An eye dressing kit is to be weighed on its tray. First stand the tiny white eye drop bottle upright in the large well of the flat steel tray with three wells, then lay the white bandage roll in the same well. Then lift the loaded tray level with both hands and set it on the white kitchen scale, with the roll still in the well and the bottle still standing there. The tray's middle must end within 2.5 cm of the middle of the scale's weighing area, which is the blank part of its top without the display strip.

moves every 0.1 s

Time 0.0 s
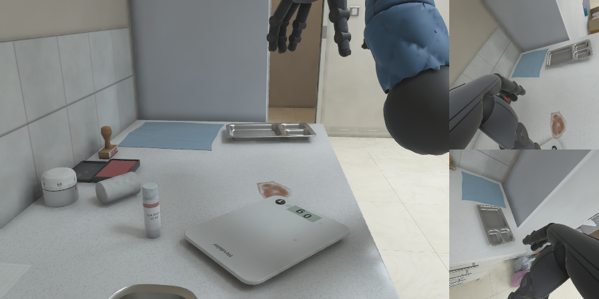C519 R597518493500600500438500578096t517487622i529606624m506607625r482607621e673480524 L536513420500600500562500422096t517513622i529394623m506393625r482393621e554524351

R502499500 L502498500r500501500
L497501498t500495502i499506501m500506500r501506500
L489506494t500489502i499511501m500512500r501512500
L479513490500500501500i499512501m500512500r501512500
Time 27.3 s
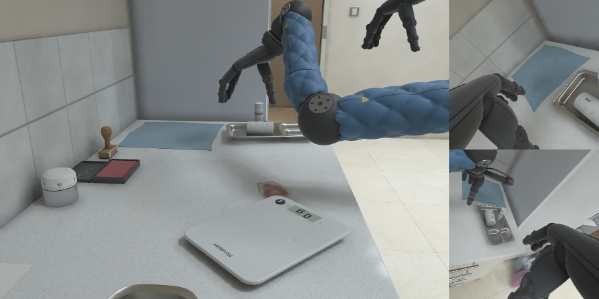C519 R597519493500600500438500578096t517487622i529606624m506607625r482607621e673480524 L513550493498600501595503470096t516512622i529394624m506393625r482393621e543544419

L489498449495505501500e491499455
L491498448496504501500
L492498447497503500500
L493499447497501500500
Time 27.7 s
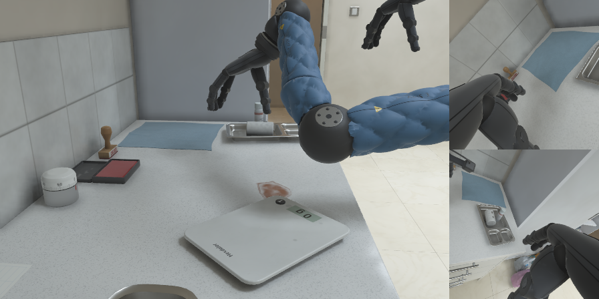C519 R597518493500600500438500578096t517487622i529606624m506607625r482607621e673480524 L508550470496600495593502464096t516513622i529394624m506393625r482393621e541544397

L495499447497500500500
L496498447498500500500
L496498447499499500500
L497498447499498500500
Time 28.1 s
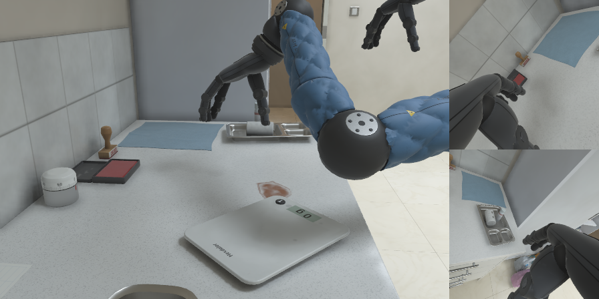C519 R597519493500600500438500578096t517487622i529606624m506607625r482607621e673480524 L505550446496600493593501464096t516513622i529394624m506393625r482393621e544540373

L499499448499497500500
L500498453500497500500
L501497457500497500500e534439453
L502496456500496500500
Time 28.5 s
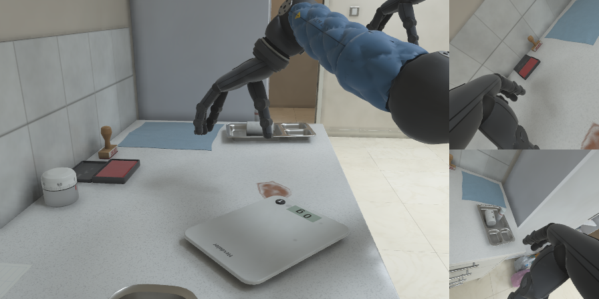C519 R597518493500600500438500578096t517487622i529606624m506607625r482607621e673480524 L504550425496600491595501468096t516513622i529394624m506393625r482393621e557517348

L501497450501495499500
L502498446501495499500
L503498445502494500500
L504498445502493500500
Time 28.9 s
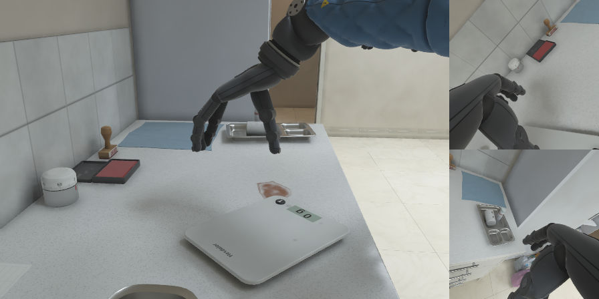C519 R597519493500600500438500578096t517487622i529606624m506607625r482607621e673480524 L505550402498600494597501475096t516513622i529394624m506393625r482393621e576501335

L504498446502493499500
L504498446502493499500
L505498446502492499500
L506501447502492500500
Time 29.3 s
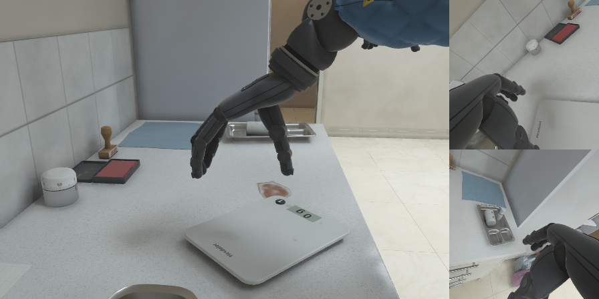C519 R597519493500600500438500578096t517487622i529606624m506607625r482607621e673480524 L506550378500600497599500487096t516513622i529394624m506393625r482393621e593498328

L506510451502492500500e525507489
L506523461502494499500
L503537478501497500500
L502541492
